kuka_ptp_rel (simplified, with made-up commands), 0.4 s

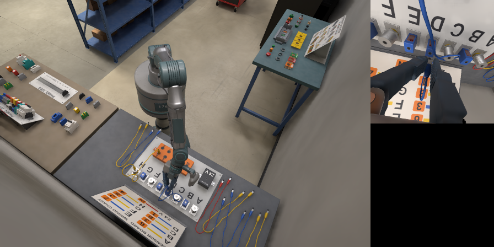R joints 1 55 98 102 -17 -60, 687 -84 106, 37 -29 -88, 71 70 7, 12. Torso joints 400. Base. Camera 1019 -147 1254, -52 18 -84, 25 97 5

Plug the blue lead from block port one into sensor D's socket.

PTP_REL {A1 -0.57, A2 1.51, A3 -0.29, A4 -6.48, A5 -1.26, A6 6.69}
GRIP(0.3)
